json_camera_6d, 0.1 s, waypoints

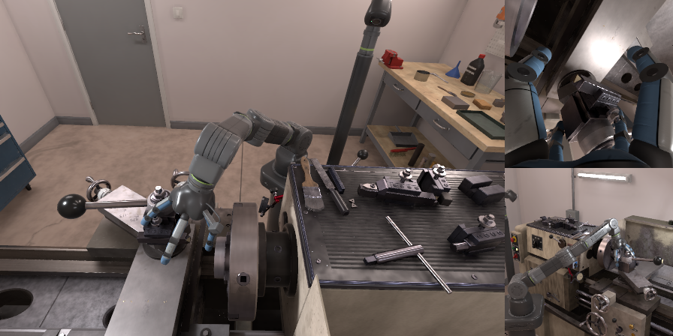R -176 156 630, -43 79 43, -90 -42 -13, 144, tips 0 -79 147, 80 0 147, 0 81 150, -98 18 138. Camera 633, 5 -78 -62
{"arm": {"position": [-0.176, 0.156, 0.630], "rotation": [-0.078, 0.443, -0.893, -0.899, -0.419, -0.129], "gripper": 0.144, "thumb": [0.000, -0.079, 0.147], "index": [0.080, 0.000, 0.147], "middle": [0.000, 0.081, 0.150], "ring": [-0.098, 0.018, 0.138]}}

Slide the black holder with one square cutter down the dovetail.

{"arm": {"position": [-0.179, 0.157, 0.632], "rotation": [-0.068, 0.445, -0.893, -0.900, -0.414, -0.138], "gripper": 0.143, "thumb": [0.000, -0.081, 0.147], "index": [0.080, 0.000, 0.147], "middle": [-0.005, 0.077, 0.151], "ring": [-0.099, 0.024, 0.137]}}
